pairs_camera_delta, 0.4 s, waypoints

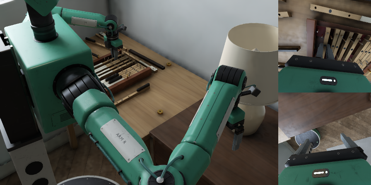R 258 130 1063, 5 79 61, 49 51 -71, 110. L -134 -195 1900, 5 79 61, 64 45 -63, 11. Base. Camera 1824, -5 -79 -61

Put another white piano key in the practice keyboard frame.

R: position x=+0 y=+0 z=+0 | L: position x=+0 y=+2 z=+2 rotation rx=-0.2 ry=+0.1 rz=+0.5 grip=+10 | base forward=+0 left=+0 turn_left=+0.0
